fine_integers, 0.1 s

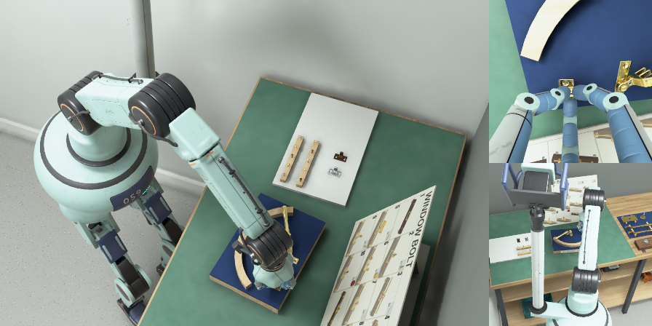R 546 40 53, -2 13 -99, 28 95 12, 3, tips 0 -8 147, 9 6 146, -9 5 146. Base. Camera 983 -470 1550, -40 39 -83, 72 70 -2
54603,4012,5294,-4373,-30623,-1982,299,0,-803,14657,923,555,14617,-853,462,14602,0,0,0

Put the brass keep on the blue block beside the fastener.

54736,3720,5193,-4373,-30497,-1761,0,0,-306,14432,354,56,14255,-499,174,14389,-1,-2,0
